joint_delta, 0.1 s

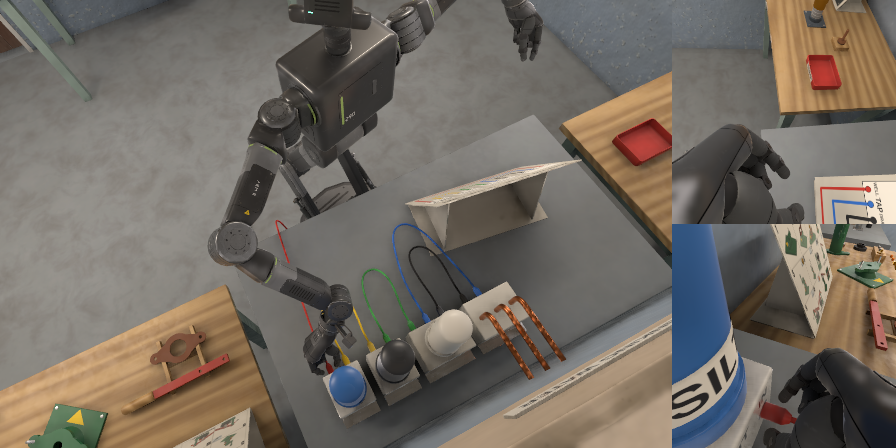R joints 85 62 -120 90 -138 72 -13, 480 -520 885, 48 -8 -87, -27 -96 -5, 18, tips 15 24 124, 15 69 126, 7 44 69, -10 41 61, -22 40 54. L joints 125 108 -84 134 -93 102 -56, 288 429 1204, 53 -46 -71, -13 -88 46, 16, tips 15 -25 124, 16 -69 126, 7 -43 74, -10 -40 66, -21 -39 59. Torso joints 369. Base. Camera 630 -528 2089, -34 24 -91, 67 74 -6

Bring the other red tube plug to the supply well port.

R515512504518504514489499t500501500i500500500m500500501r500499505l501499504 L500500500500500500500501t500500500i500499500m500500500r500500500l500500500 B500500500
